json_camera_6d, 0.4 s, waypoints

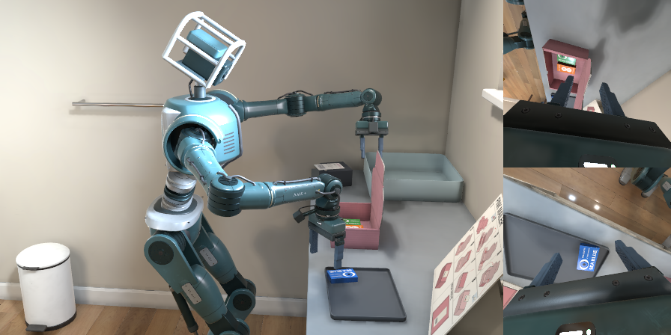R 207 249 1554, 1 95 31, -50 -27 82, 99. L 430 -44 1981, -1 100 -7, 100 1 -6, 50. Base. Camera 1599, 0 -95 -31
{"right": {"position": [0.207, 0.249, 1.554], "rotation": [-0.866, 0.163, -0.472, -0.500, -0.267, 0.824], "gripper": 0.099}, "left": {"position": [0.430, -0.044, 1.981], "rotation": [0.062, 0.070, 0.996, 0.998, 0.007, -0.062], "gripper": 0.050}, "base": [0.000, 0.000, 0.000]}

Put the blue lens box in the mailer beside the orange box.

{"right": {"position": [0.203, 0.265, 1.556], "rotation": [-0.881, 0.148, -0.450, -0.474, -0.276, 0.836], "gripper": 0.099}, "left": {"position": [0.430, -0.044, 1.982], "rotation": [0.061, 0.070, 0.996, 0.998, 0.008, -0.062], "gripper": 0.050}, "base": [0.000, 0.000, 0.000]}
